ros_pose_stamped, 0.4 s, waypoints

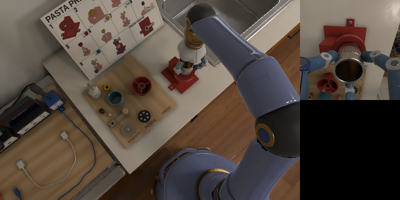R 479 -175 1043, 0 0 -100, -92 38 0, 48, tips 0 -33 146, 25 15 146, -30 16 146. Base. Camera 258 127 1759, 26 -15 -96, -59 -81 -3
pose: {position: {x: 0.4787, y: -0.1748, z: 1.0431}, orientation: {x: -0.556, y: 0.831, z: 0.001, w: 0.001}}
gripper: {position: 0.0484}
thumb: {thumb_x: 0.0000, thumb_y: -0.0329, thumb_z: 0.1463}
index: {index_x: 0.0254, index_y: 0.0155, index_z: 0.1464}
middle: {middle_x: -0.0298, middle_y: 0.0162, middle_z: 0.1464}
base: {forward: 0.0000, left: 0.0000, turn_left: 0.000}

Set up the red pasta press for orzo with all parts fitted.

pose: {position: {x: 0.4793, y: -0.1733, z: 1.0439}, orientation: {x: -0.538, y: 0.843, z: -0.001, w: 0.004}}
gripper: {position: 0.0295}
thumb: {thumb_x: 0.0000, thumb_y: -0.0026, thumb_z: 0.1320}
index: {index_x: -0.0076, index_y: -0.0039, index_z: 0.1251}
middle: {middle_x: 0.0091, middle_y: -0.0060, middle_z: 0.1231}
base: {forward: 0.0000, left: 0.0003, turn_left: 0.000}
